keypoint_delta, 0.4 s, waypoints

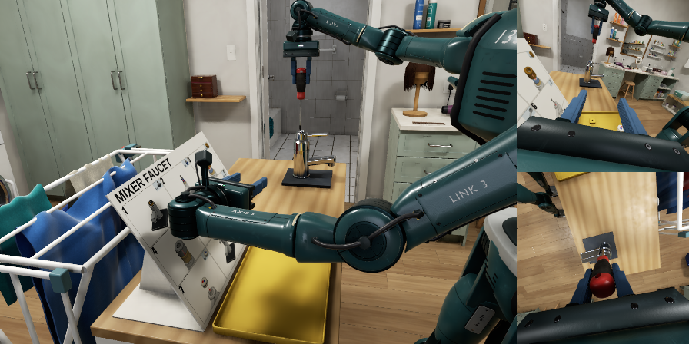R 135 147 1211, -1 100 -5, -97 1 25, 33. L -29 298 727, 48 6 88, 88 1 -48, 56. Base. Camera 508, -1 36 93, 100 3 0

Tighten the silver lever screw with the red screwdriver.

R504495519472501518534500501 L500500500 B500500500
